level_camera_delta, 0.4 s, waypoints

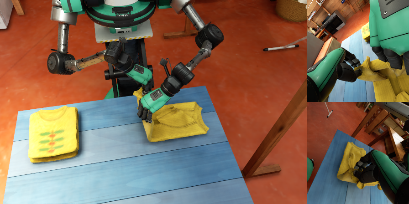R -36 811 709, -2 100 1, 100 2 -8, 0, tips 15 43 123, 20 57 125, 4 55 125, -13 51 122, -28 52 110. L -17 809 570, -11 99 -5, 90 12 43, 2, tips 16 -41 122, 20 -59 125, 4 -58 125, -13 -52 122, -27 -55 109. Base. Camera 988, 1 79 61, 100 -1 0

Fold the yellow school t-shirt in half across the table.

R524493505500500501500t502514494i500489496m500495498r500500500l500500500 L523493504500500501498t501487495i500511496m501505498r500500500
